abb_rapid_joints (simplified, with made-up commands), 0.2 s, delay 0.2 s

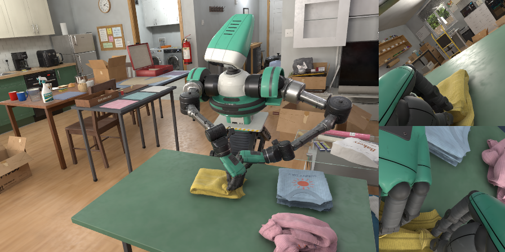R joints 98 -14 -95 36 103 -66 -36, 576 159 42, -4 -25 -97, 13 96 -25, 0, tips 16 36 125, 22 51 126, 4 50 126, -13 47 122, -28 49 110. L joints 50 73 -60 110 148 -35 -89, 470 138 42, 17 -54 -82, -26 78 -57, 0, tips 14 -36 126, 22 -50 125, 4 -52 126, -12 -47 122, -27 -49 109. Torso joints 166. Base. Camera 1429 481 628, -81 -47 -34, -47 88 -9
T_ROB_R: MoveAbsJ [98.4,-13.7,-94.6,35.6,103.4,-65.8,-36.2], v10, fine, tool0;
T_ROB_R: g_MoveTo 0.0;
T_ROB_R: Set_thumb [15.6,35.9,125.3];
T_ROB_R: Set_index [21.6,51.1,125.7];
T_ROB_R: Set_middle [4.4,49.9,125.6];
T_ROB_R: Set_ring [-12.5,47.3,121.8];
T_ROB_R: Set_little [-27.9,48.8,109.5];
T_ROB_L: MoveAbsJ [50.4,72.9,-60.1,110.2,148.3,-34.5,-89.3], v10, fine, tool0;
T_ROB_L: g_MoveTo 0.3;
T_ROB_L: Set_thumb [14.4,-35.8,125.8];
T_ROB_L: Set_index [21.5,-50.0,125.5];
T_ROB_L: Set_middle [4.0,-52.2,125.7];
T_ROB_L: Set_ring [-12.4,-47.0,121.6];
T_ROB_L: Set_little [-27.2,-49.1,108.9];
Set_torso [165.9];
Set_base [0.0,0.0,0.0];

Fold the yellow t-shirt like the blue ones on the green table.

T_ROB_R: MoveAbsJ [98.5,-13.6,-94.6,35.7,103.4,-65.8,-36.1], v10, fine, tool0;
T_ROB_R: g_MoveTo 8.5;
T_ROB_R: Set_thumb [15.5,32.0,123.7];
T_ROB_R: Set_index [20.6,62.2,125.7];
T_ROB_R: Set_middle [4.2,63.6,125.7];
T_ROB_R: Set_ring [-13.0,62.7,121.8];
T_ROB_R: Set_little [-28.5,63.2,110.0];
T_ROB_L: MoveAbsJ [50.5,72.9,-60.2,110.3,148.2,-34.5,-89.2], v10, fine, tool0;
T_ROB_L: g_MoveTo 7.0;
T_ROB_L: Set_thumb [15.4,-32.3,124.3];
T_ROB_L: Set_index [21.5,-62.0,126.5];
T_ROB_L: Set_middle [4.0,-63.0,125.6];
T_ROB_L: Set_ring [-13.5,-62.9,122.2];
T_ROB_L: Set_little [-28.8,-64.0,110.0];
